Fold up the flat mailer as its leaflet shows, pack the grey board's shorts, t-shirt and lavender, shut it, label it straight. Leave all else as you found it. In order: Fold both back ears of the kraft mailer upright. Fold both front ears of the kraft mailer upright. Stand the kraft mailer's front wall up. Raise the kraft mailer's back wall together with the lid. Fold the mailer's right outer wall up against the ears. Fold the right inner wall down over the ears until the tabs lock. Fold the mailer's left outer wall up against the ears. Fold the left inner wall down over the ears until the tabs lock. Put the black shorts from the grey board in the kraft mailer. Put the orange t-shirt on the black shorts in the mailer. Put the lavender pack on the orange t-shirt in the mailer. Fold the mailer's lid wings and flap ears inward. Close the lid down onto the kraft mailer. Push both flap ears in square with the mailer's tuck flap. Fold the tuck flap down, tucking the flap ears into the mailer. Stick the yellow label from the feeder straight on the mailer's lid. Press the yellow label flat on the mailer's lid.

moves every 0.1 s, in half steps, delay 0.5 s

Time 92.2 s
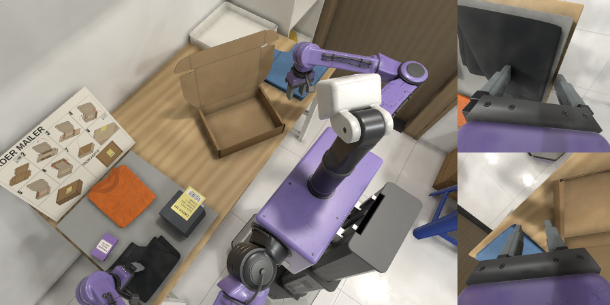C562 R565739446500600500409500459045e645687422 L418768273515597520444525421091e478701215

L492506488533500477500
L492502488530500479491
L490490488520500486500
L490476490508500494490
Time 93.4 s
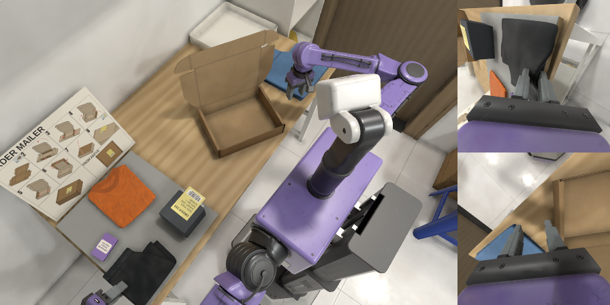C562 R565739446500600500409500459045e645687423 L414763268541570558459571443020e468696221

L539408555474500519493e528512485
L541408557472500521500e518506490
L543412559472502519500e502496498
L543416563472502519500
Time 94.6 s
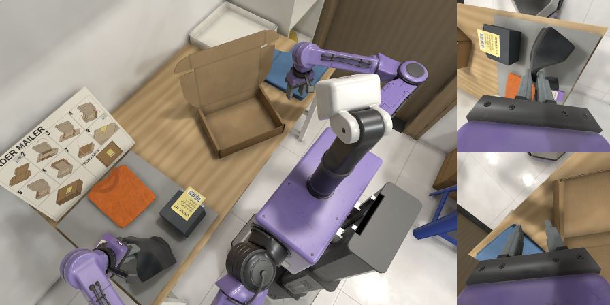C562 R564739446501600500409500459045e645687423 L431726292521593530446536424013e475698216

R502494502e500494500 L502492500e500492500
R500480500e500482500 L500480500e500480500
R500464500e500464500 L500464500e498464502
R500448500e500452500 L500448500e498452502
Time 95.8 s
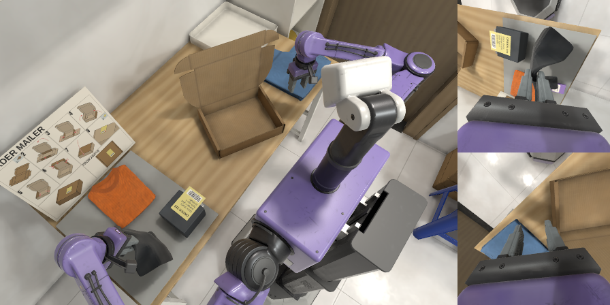C562 R564726446500600500409500459045e645678423 L432711294519594528445534423013e473686217

R500448500e500448500 L500446500e500448500
R500450500e500448500 L500450500e500448500
R500456500e500448500 L500456500e502450500
R500470500e500458500 L500470500e502460498
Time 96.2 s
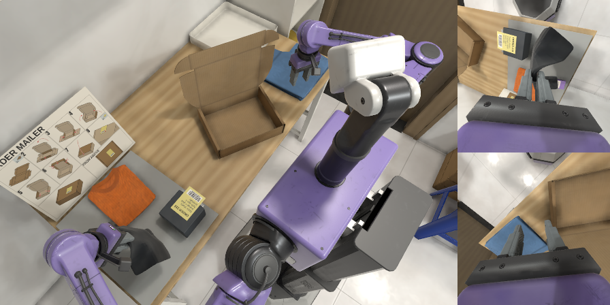C562 R564715446500600500409500459045e645665423 L432700294519594528445534423013e473673217

hold
hold
hold
hold
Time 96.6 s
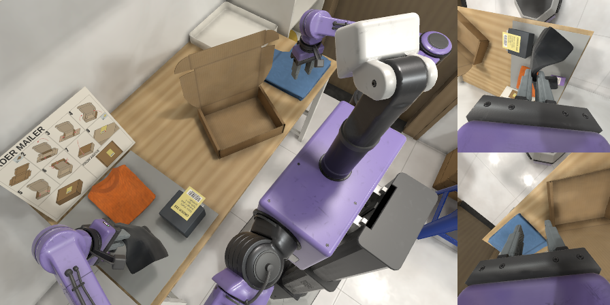C562 R564707446500600500409500459045e645658423 L432692294519594528445534423013e473667217

B500500494
B501500481
R502500500 B501500464
R504500502 L502498504 B501500450
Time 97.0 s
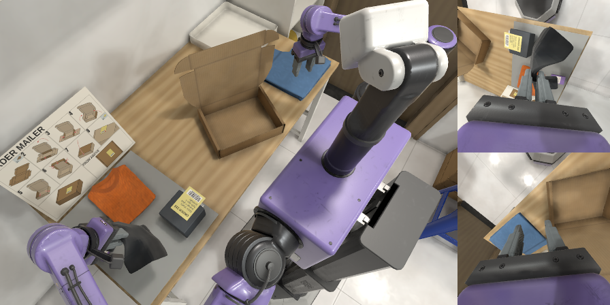C562 R564705446500600500409500459045e645653423 L432690294519594528445534423013e474662217

B502500439
R504500500 L502498504 B502500431
B502500427
B502500427
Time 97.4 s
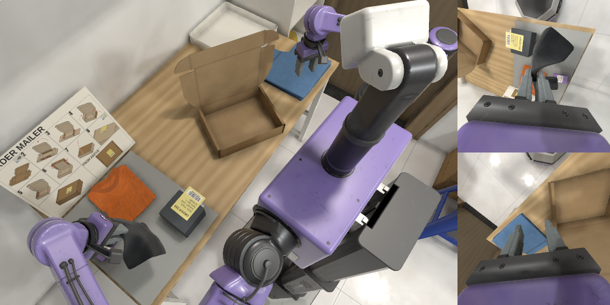C562 R569704445501600500408501462045e647653421 L431690298520594528443534425013e472662219

B502500430
B501500439
B500500450
B500500464
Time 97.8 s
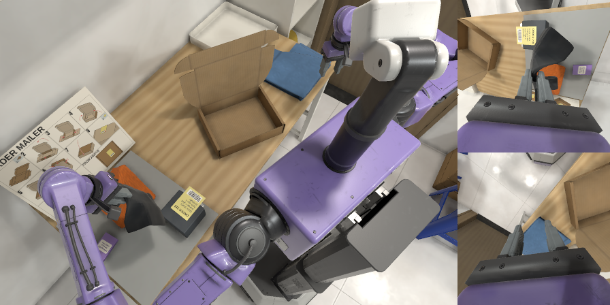C562 R592704444500600500402500479045e663653406 L430690324525594523430534437013e456661237

L498500496 B500500480
R498498500 L498500496
R496500502 L498500496
hold
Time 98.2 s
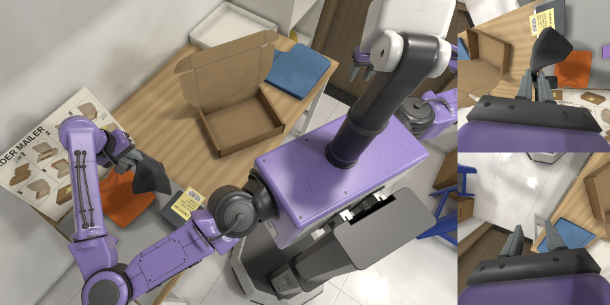C562 R616705437500600500400500498045e679653386 L434690351529594518419534451013e442661262

R500500500
hold
hold
hold
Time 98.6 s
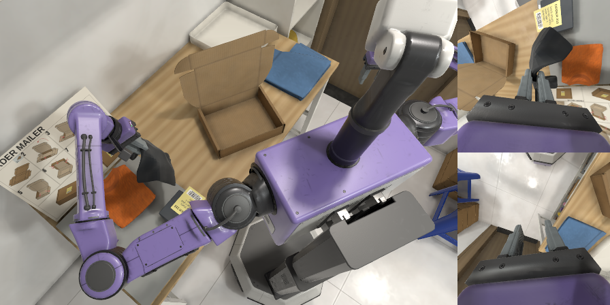C562 R622704434500600500400500503045e684653378 L436690357530594516417534456013e439661270

hold
L525526527
L555552553498502502500
L580564576498502504500
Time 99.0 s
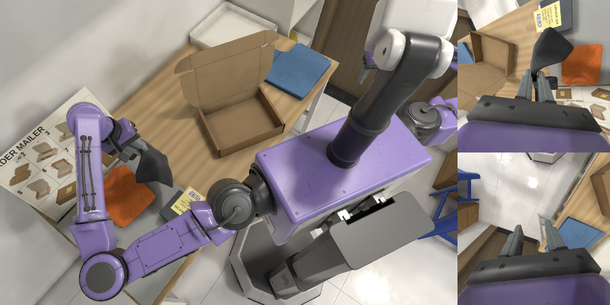C562 R622705435500600500400500503045e684653378 L436690357530594516417534455013e439662270

L588556586498502504500
L592538592500502504500
L596524594500502504500
L598510594500502504500
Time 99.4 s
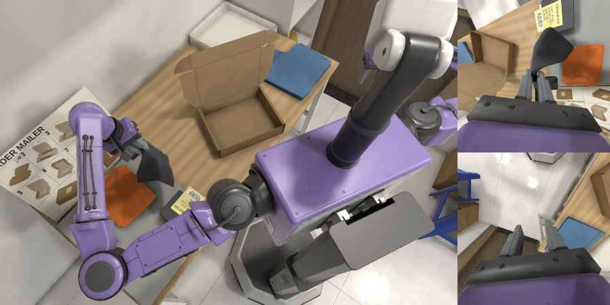C562 R622704434500600500400500503045e684653378 L438692359530594516417534455013e439661270

L600504594500502504500
L600500596500502504500
L600500596500502504500e503448634
L600502596498502504500
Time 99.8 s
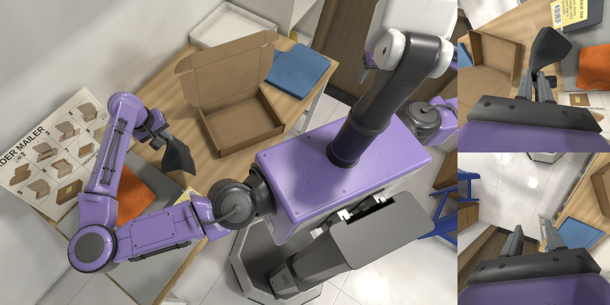C562 R622704435500600500400500503045e684653378 L453701374527595514416531456013e434655280

L600506596
L600508596500502502500
L600510596500502502500e549476633
L600514596500502504500e559486631
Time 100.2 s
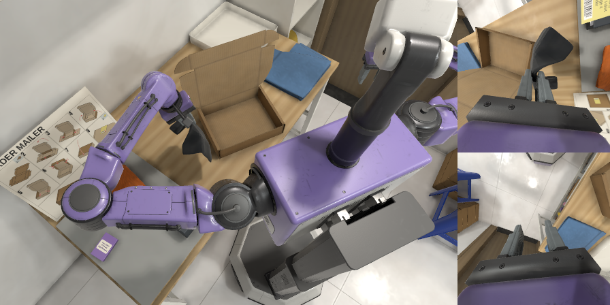C562 R622704435500600500400500503045e684653378 L470702390525596513414528457013e430644301

L600518596500502504500e569496628
L600522596500502504500e577502620
L598528592500502504500e584512612
L596542586500500504500e588524604
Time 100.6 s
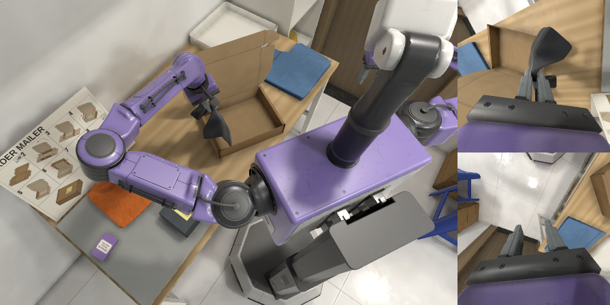C562 R622704435500600500400500503045e684653378 L487703407523597511413525457013e434636325

L592560576500500504500
L581584560498500504500
L565600541500500504500
L528598517504500496500e521560526
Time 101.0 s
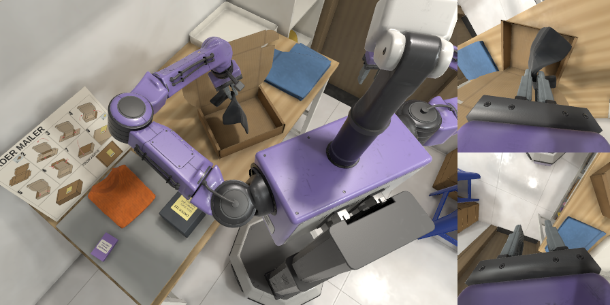C562 R622705435500600500400500503045e684653378 L504707423520598509412522458013e446634347

L490584496510500484500
L456566479515500472500
L439554471515500468500
L435554469515500468500
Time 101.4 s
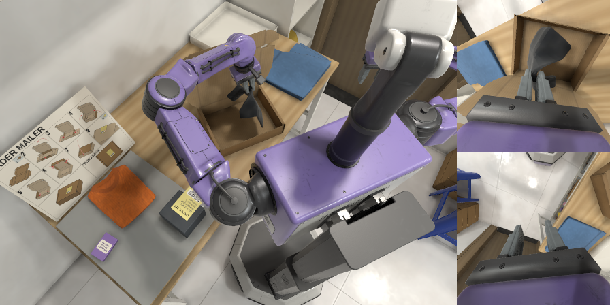C562 R622704435500600500400500503045e684653378 L519718435517598507411519458013e461639364

L437558471513500472500
L441564471511500476500e443564435
L443566471508500480500e453566435
L445568473508500482500
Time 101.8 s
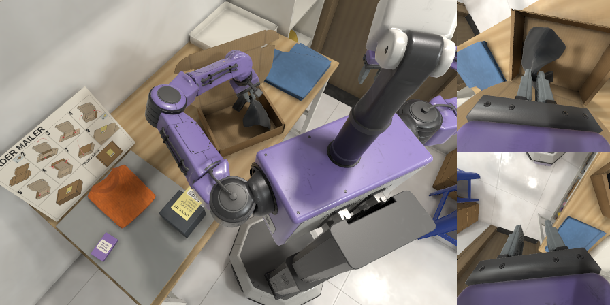C562 R622705435500600500400500503045e684653378 L518732435526596513413529460013e460649365

L445576473506500486500
L450578479506500486500
L460576481506500488500
L474554487
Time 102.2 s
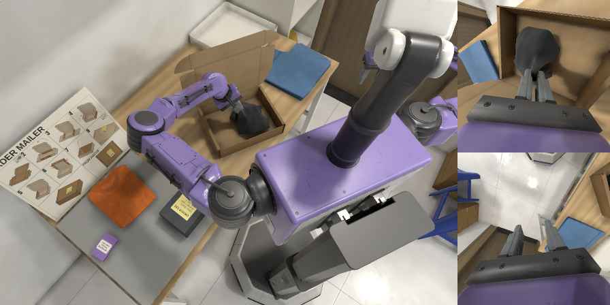C562 R622705435500600500400500503045e684653378 L507742430542589520419546463013e447659353

L486528494
hold
L500500500
hold
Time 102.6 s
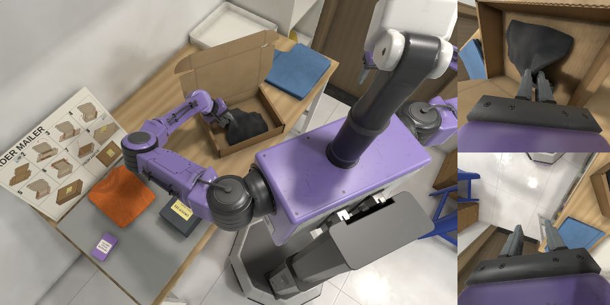C562 R622704434500600500400500503045e684653378 L498755426550583523424555465013e443670345

hold
hold
hold
L502498500
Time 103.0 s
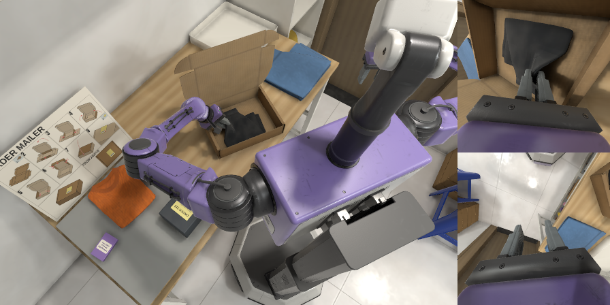C562 R622704435500600500400500503045e684653378 L495761425552582524426557466013e442675342

hold
hold
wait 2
L500500500500500498532
hold
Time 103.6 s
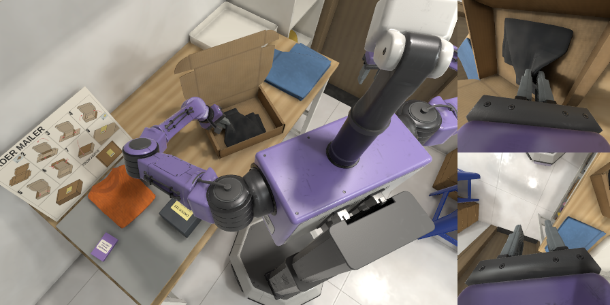C562 R622704435500600500400500503045e684653378 L496761425552582524425557466013e442674342

hold
hold
L498498500498500504500
L494492496492500518500
L486480492483500534515e505446530
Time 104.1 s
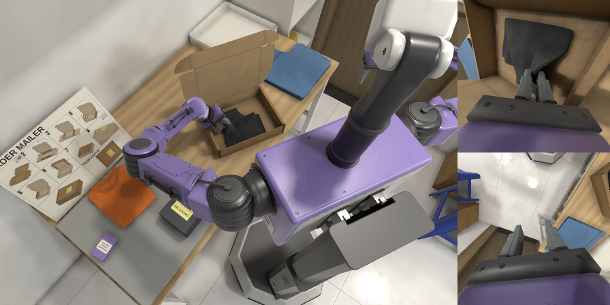C562 R622704435500600500400500503045e684653378 L496760425552582524426557466028e442674342

L472448485479498544500e501418530
L454420479479496544500e496404518
L427420466481494540500e484410492
L399438450481490532503e477430467
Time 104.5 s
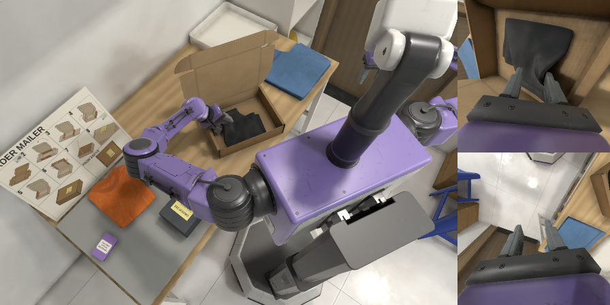C562 R622704435500600500400500503045e684653378 L496760425552582524426557465045e442674342

L381462439483488528500e469452447
L373476435485486524500
L373484435486486522500
L373484433486486520505e473478437
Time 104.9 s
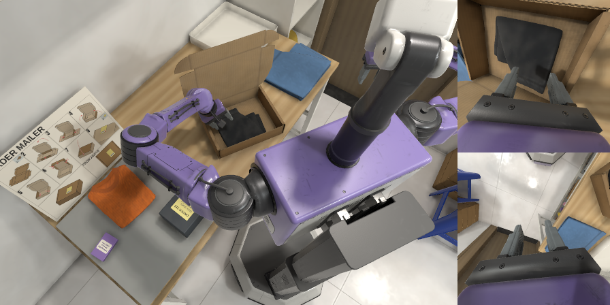C562 R622705435500600500400500503045e684654378 L491751422530594515415534459060e442658346

L378484429488486520500e475482435
L380488423488486518503e476490427
L384494415488486516500
L388500407488486514503
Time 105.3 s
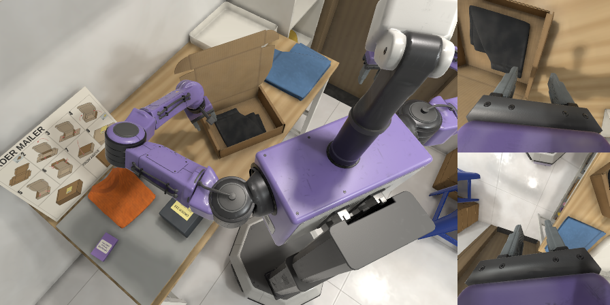C562 R622705434500600500400500503045e684653378 L473745414515598509414518452063e438652339

L396504404490488512500
L402506400492488510504e488508412
L404508398492488508500e492514410
L406508396492488508503e496520408
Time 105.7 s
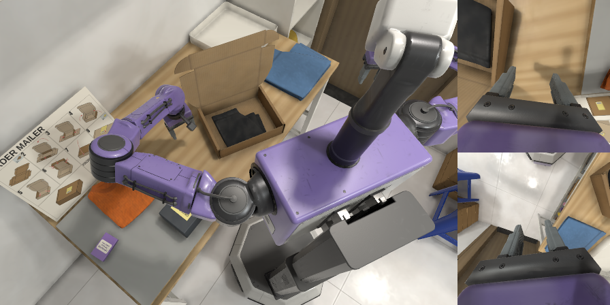C562 R622704435500600500400500503045e684653378 L452742402503600503417504444071e433649328

L404508396492488508500e500524412
L404508396492488510504
L404508396492488510500
L406508396492488508504
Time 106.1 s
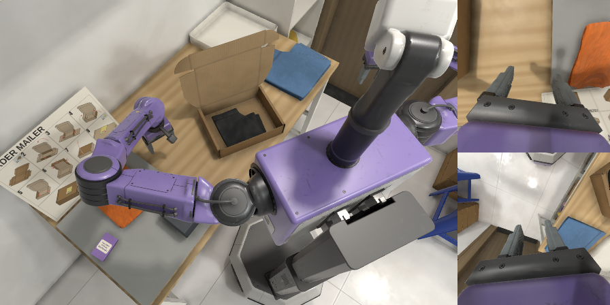C562 R622705435500600500400500503045e684653378 L434742387496600497422495438078e430649314

L406512398492488508500
L408520402492488508505
L426548418492490508500
L445570441494492506500
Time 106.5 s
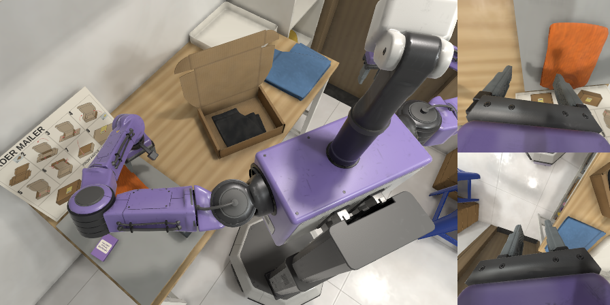C562 R622704435500600500400500503045e684653378 L417743369492599492427489433085e430652298

L471562467
L486534486
hold
hold
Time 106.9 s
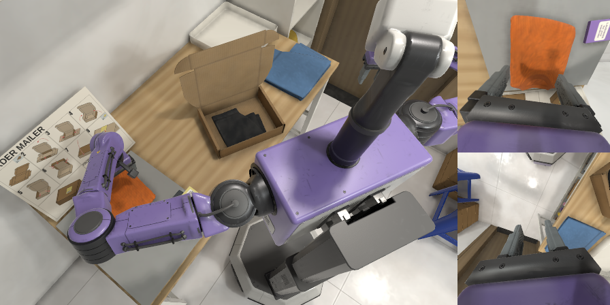C562 R622704434500600500400500503045e684653378 L401745352488599488432483428094e432656286

hold
L500522500
L498542500
L498546500
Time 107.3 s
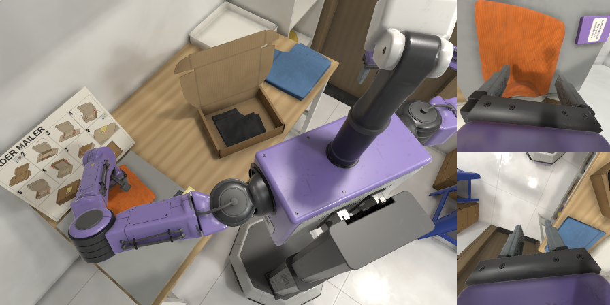C562 R622704435500600500400500503045e684653378 L394755344487598484435479427094e432656288

L500534504
L514518522
L529508543
L543508561
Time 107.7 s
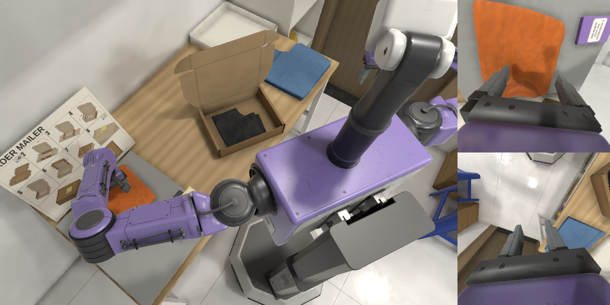C562 R622704434500600500400500503045e684653378 L394756344486598485435479427094e431656288

L548508571e495496554
L550508575e497500556
L546508575
R500500502 L537508555
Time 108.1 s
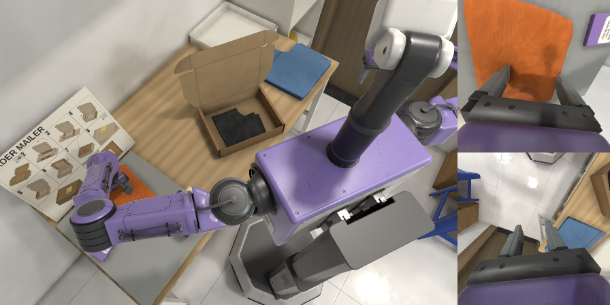C562 R622704435500600500400500503045e684653378 L394762344486598485435479427093e430656293

R498500502 L525504539
L521490528500500500500
L525476531504500498500
L537478541506500494500
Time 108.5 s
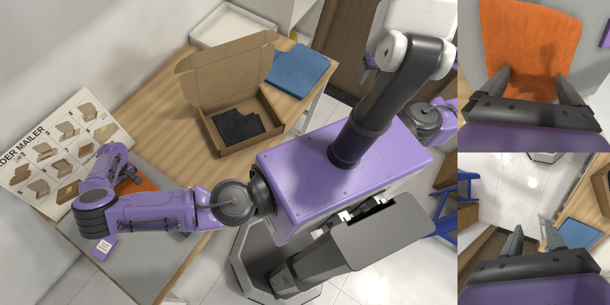C562 R622704434500600500400500503045e684653378 L401762355487598485435480427093e430655301

L547488547508500492500
L539500537506500494500
L522502520504500496500
R498500500 L506502504
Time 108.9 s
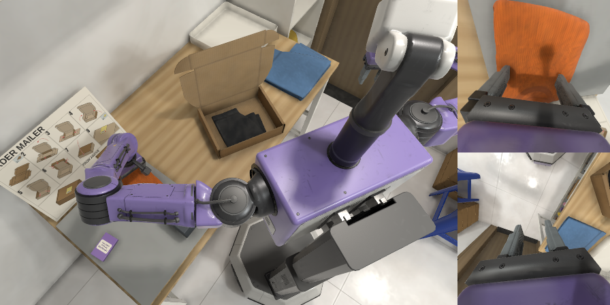C562 R622705434500600500400500503045e684653378 L407761362487598485435480427094e429655307

L500500500
hold
L500502498
L494522494
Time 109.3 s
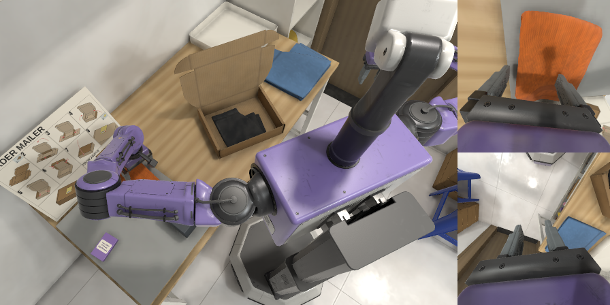C562 R622704434500600500400500503045e684653378 L414759369490599489434485426094e429653310

L488540488500498500500
L488546488e502520512
L494534496500496500500e502518510
L500518506500488502500
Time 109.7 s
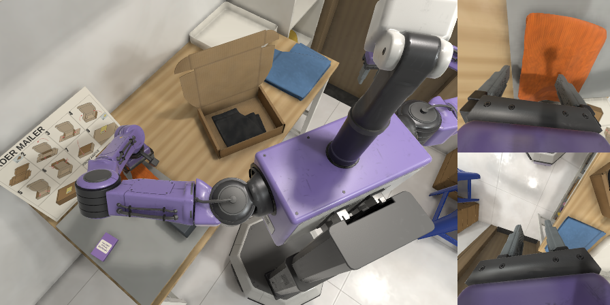C562 R622704434500600500400500503045e684653378 L414759370491599490434486426094e429653310

L504506514500480502496
L512506520496482504500
L519510524490490506500
L522514522482496512500
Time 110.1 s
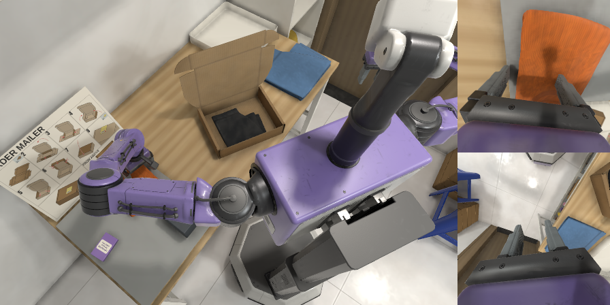C562 R622705435500600500400500503045e684653378 L413764369491599489435486425094e430655312

L522516522478500518500
L524514521474500519500
L524510519472500519481
L522506516472500519500
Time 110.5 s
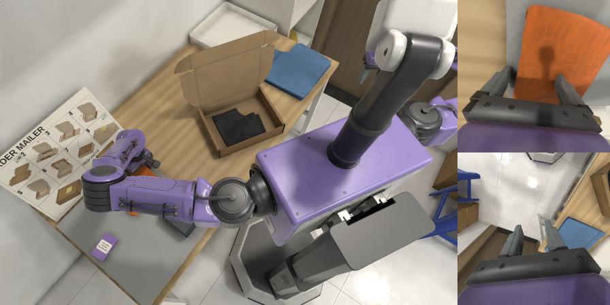C562 R622704434500600500400500503045e684653378 L413766370491599487442484420091e430656315

L522506516472500519482
L512504514470500521500e542528575
L510508512468500521490e546538569
L508504514468500521500
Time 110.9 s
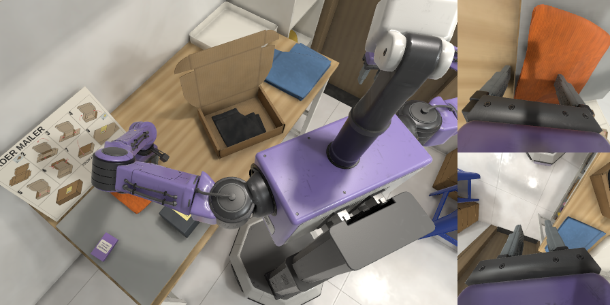C562 R622704434500600500400500503045e684653378 L416768373481595474445468423091e433657328

L508502512472500519490
L508490510480502514500
L506476508492502506490
L500464504498502502488
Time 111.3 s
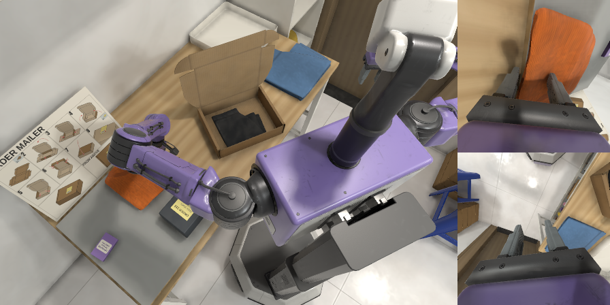C562 R622704434500600500400500503045e684653378 L419768375470585457451447430058e440659343

L496462496502500500490
L492464488500500500490
L488464484500500500490
L482452478500500500490e473462469
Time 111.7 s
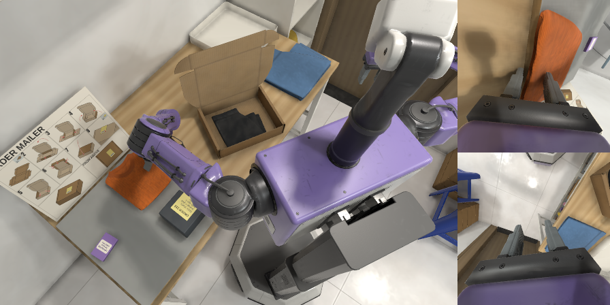C562 R622705435500600500400500503045e684653378 L421768377460572443459430441042e448666353

L479436472502500498490
L477416467510500492490
L475400463520500484490
L477390465528498481500e445422363
